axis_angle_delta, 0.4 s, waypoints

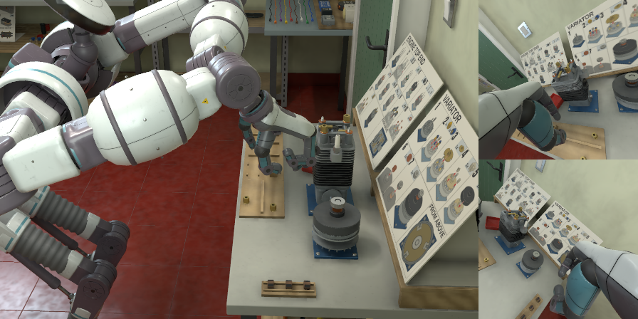R 719 -490 286, 0 0 -100, 94 34 0, 9, tips 24 37 133, 26 79 135, 9 54 93. L 657 -168 191, 5 3 -100, -82 -58 -6, 11, tips 21 -36 153, 23 -81 155, 9 -54 93. Base. Camera 686 -1513 896, -5 87 -49, 100 5 -1

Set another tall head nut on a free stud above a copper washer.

right position: -0.1 0.0 0.0; gripper: 0.9; thumb: 0.0 0.0 0.0; index: 0.0 0.0 0.0; middle: 0.0 0.0 0.0
left position: -4.7 0.1 -13.4; rotation: 0.17 0.80 0.58 0.4; gripper: 1.2; thumb: 0.0 0.0 0.0; index: -0.1 0.0 0.0; middle: 0.0 -0.1 -0.1
base: 0.0 0.0 0.0
